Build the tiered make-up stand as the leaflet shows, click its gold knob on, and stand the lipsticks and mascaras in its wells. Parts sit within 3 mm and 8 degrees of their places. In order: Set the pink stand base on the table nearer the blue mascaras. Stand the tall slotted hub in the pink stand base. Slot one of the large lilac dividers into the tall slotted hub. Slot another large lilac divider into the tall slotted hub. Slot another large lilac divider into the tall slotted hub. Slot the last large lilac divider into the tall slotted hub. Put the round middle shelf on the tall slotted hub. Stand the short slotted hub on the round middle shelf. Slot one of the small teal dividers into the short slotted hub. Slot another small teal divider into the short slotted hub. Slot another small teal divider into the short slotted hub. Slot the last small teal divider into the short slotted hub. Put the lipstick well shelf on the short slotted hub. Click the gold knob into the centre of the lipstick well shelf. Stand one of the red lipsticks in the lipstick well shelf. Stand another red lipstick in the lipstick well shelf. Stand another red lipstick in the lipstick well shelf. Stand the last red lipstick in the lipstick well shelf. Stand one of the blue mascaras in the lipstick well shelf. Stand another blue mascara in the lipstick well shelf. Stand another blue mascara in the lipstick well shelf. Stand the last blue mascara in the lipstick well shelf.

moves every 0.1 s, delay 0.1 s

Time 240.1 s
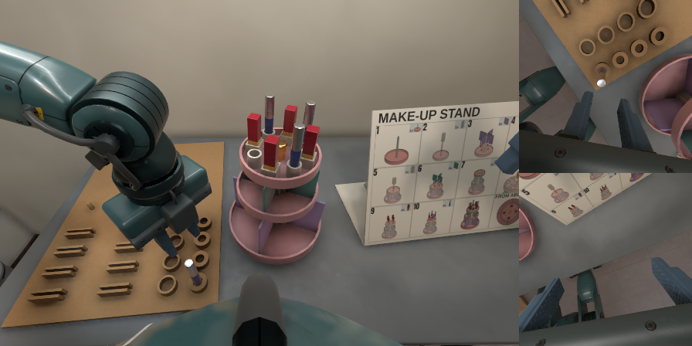C545 R589546297500600500599500484110e634525248 L471584294499600500564500577032e402498286

L499524498
L500515499
L500506500
hold
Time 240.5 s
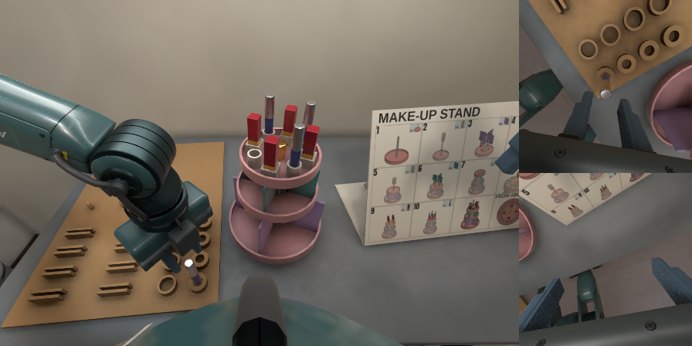C545 R589546297500600500599500484110e634525248 L470593292499600500564500577032e404503291

hold
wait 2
L500507501
L500514501
L500519501
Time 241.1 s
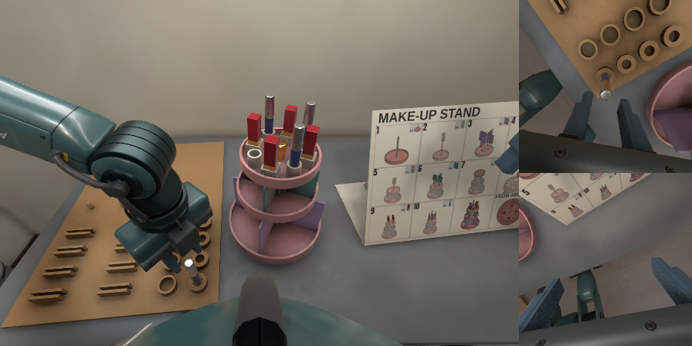C545 R589546297500600500599500484110e634525248 L470594293499600500564500577032e404504291

L500519500e508506508
L500517500e507506507
L500512500
L500506500
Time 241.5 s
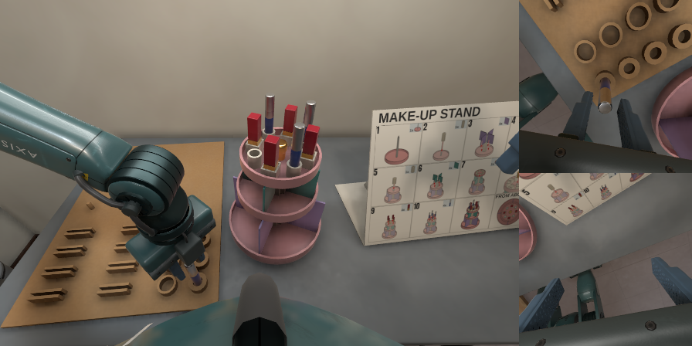C545 R589546297500600500599500484110e634525248 L470601293499600500564501577032e407507295

hold
hold
L500500499499500501468
hold
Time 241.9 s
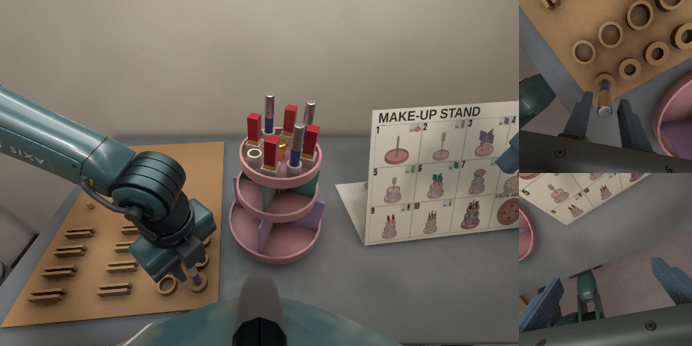C545 R589546297500600500599500484110e634525248 L470603293499600500564501577032e407508295

L500500500500501500500
hold
hold
hold
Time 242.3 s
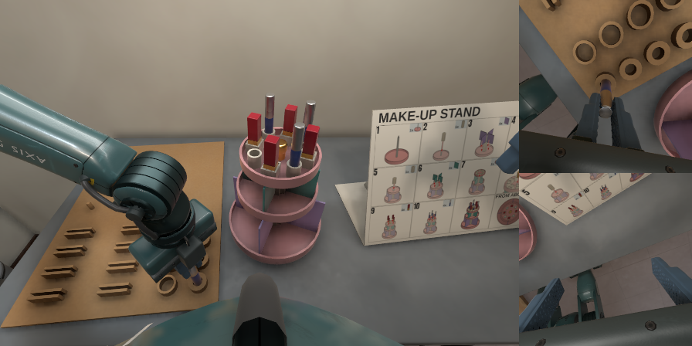C545 R589546297500600500599500484110e634525248 L470603293499600500565501576015e407508295

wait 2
L500489500
L500478500
L501468501
L501462502
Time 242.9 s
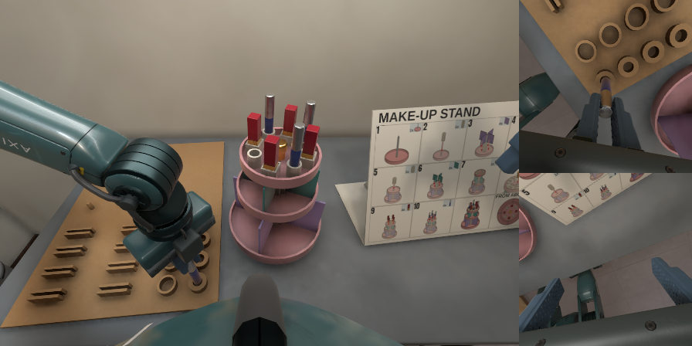C545 R589546297500600500599500484110e634525248 L470598293499600500565501576015e406506293

L503459504e494481484
L506458507500501500500e498482486
L510456512500502500500e502484489
L513457515500503500500e507487494
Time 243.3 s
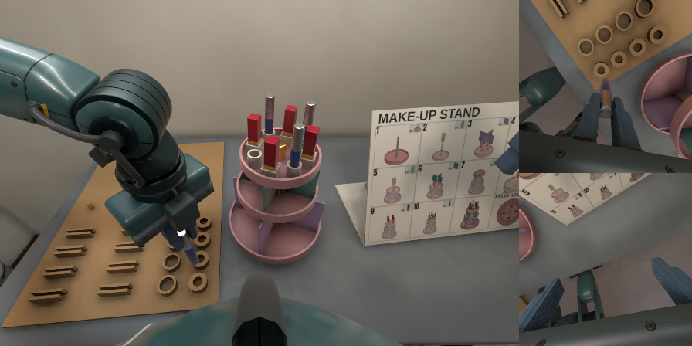C545 R589546297500600500599500484110e634525248 L472579295499600500565501576015e403498287

L518457520500504500500e513488499
L522458524500505500500e519488503
L524459528500505500500e523489506
L525460529500505500500e526490508
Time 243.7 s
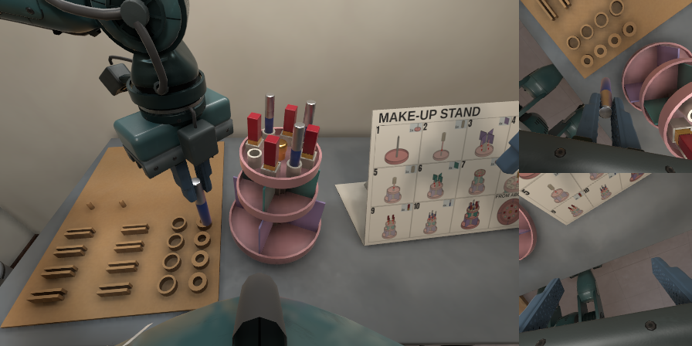C545 R589546297500600500599500484110e634525248 L480560304499600500570501571015e408493286

L525460530500505500500e529492509
L525461530500505500500e531493508
L525463528500505500500e531494507
L523466526500505500500e532495507
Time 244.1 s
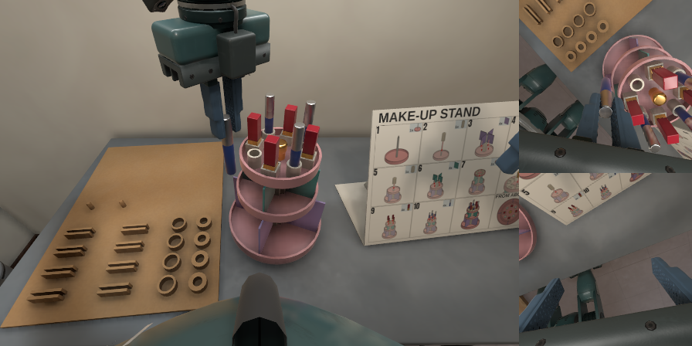C545 R589546297500600500599500484110e634525248 L491543317499600499575501566015e420489289

L519480522501504500500
L514496517501503500500
L508509511
L503515505
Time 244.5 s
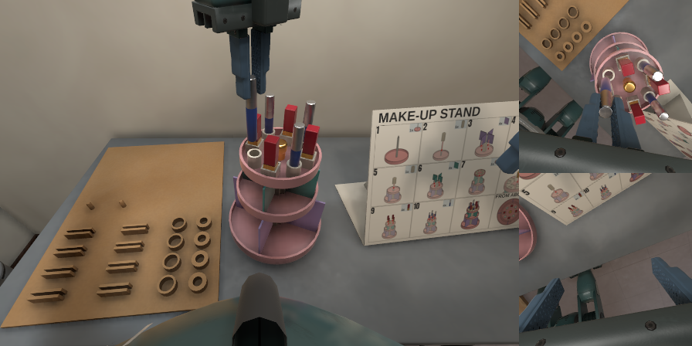C545 R589546297500600500599500484110e634525248 L498537325499600499579501562015e431488292

L501511501
L500504500
hold
hold
hold
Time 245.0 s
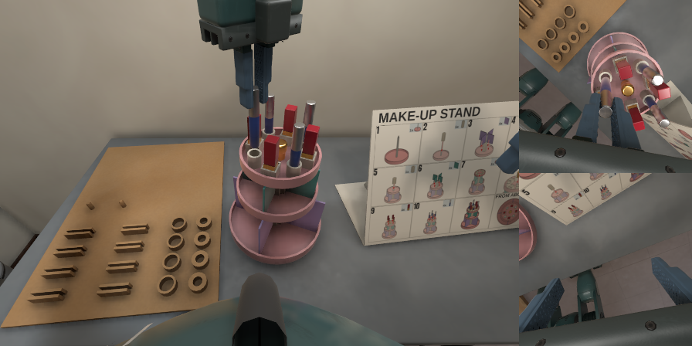C545 R589546297500600500599500484110e634525248 L499541326499600500579501562015e432490294

L500504499
L500508499
L499509500
L500507500
L500505500
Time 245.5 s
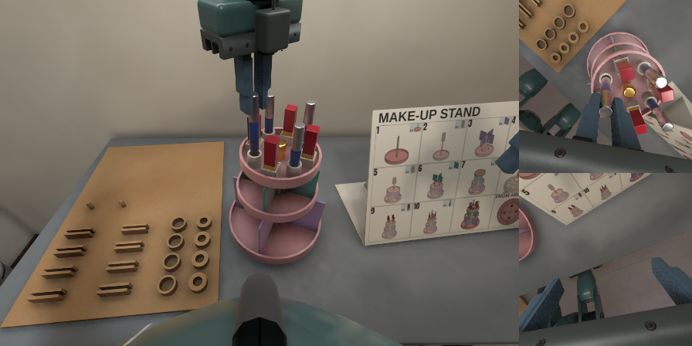C545 R589546297500600500599500484110e634525248 L499543326499600500579501562015e431491294

L500505500
L500507500
L500508500
L500510500
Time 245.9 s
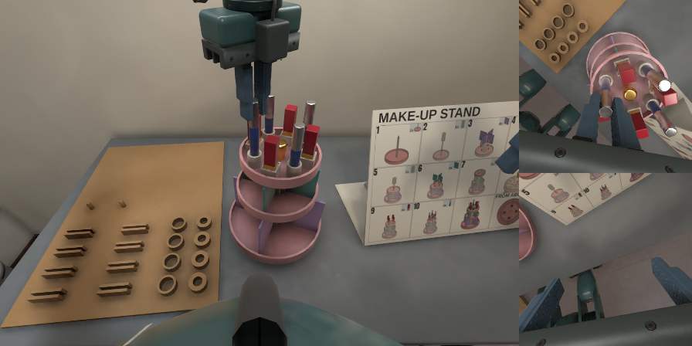C545 R589546297500600500599500484110e634525248 L499545326499600500579501562015e431492295

L500512500
L500511500
L500508500e500500500
hold
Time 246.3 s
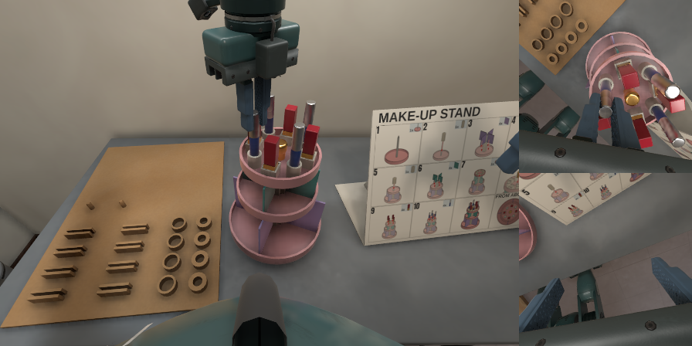C545 R589546297500600500599500484110e634525248 L499550326499600500579501562015e430493296

hold
hold
hold
hold
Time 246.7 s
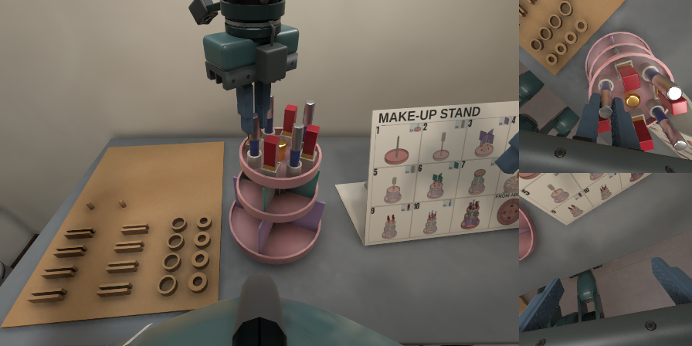C545 R589546297500600500599500484110e634525248 L499551326499600500579501562015e430493296

hold
hold
L500500500500500500517
hold
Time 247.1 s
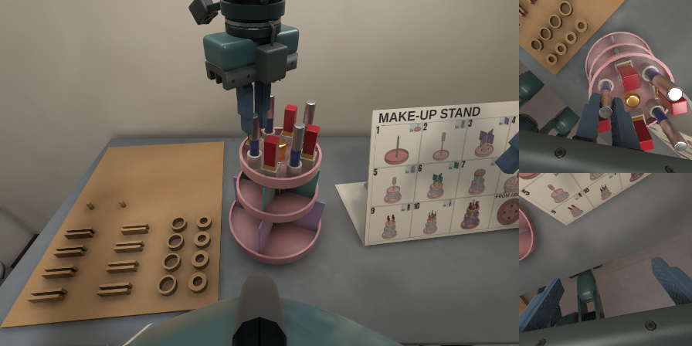C545 R589546297500600500599500484110e634525248 L499551326499600500579501562015e430493296

hold
hold
hold
L500495500
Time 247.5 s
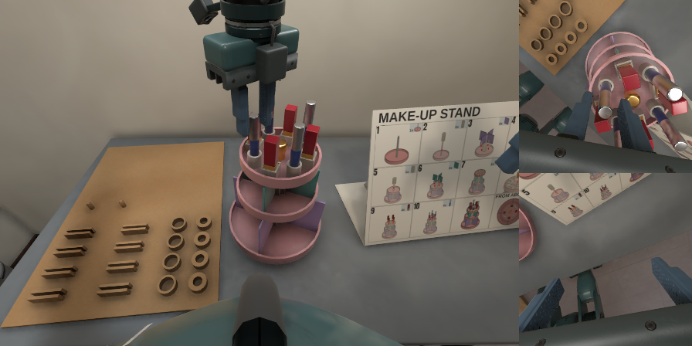C545 R589546297500600500599500484110e634525248 L499551326499600500579501562032e430493296

L500487500
L497476499
L492469497500500500512
L480470493
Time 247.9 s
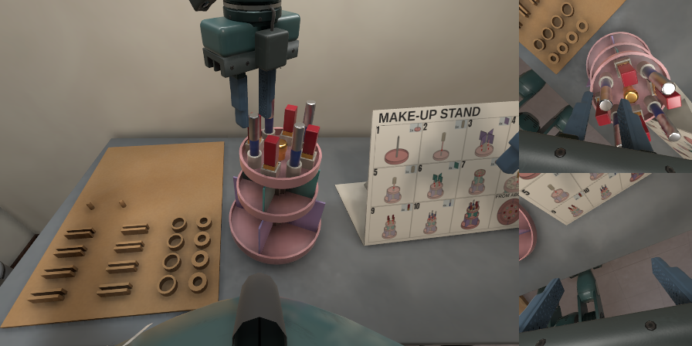C545 R589546297500600500599500484110e634525248 L499547326499600500579501562032e430491294

L467479488500500500520e471492484
L458486485e461495481
L455489484500500500512e459499480
L455489484e460502479
